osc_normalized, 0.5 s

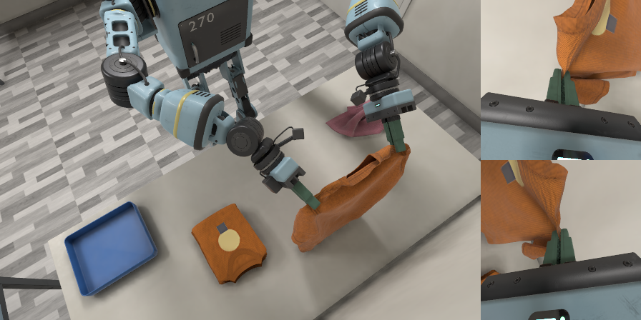R 777 -134 389, 85 28 -44, 46 -2 89, 2. L 778 114 393, 86 -26 -44, -45 0 -89, 3. Base. Camera 867 -329 999, -40 17 -90, 52 85 -7

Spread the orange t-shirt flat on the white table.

[-0.336, -0.003, -0.421, 0.000, 0.205, 0.001, 1.00, -0.332, 0.001, -0.432, 0.000, 0.206, -0.004, 1.00, 0.000, 0.000, 0.000]
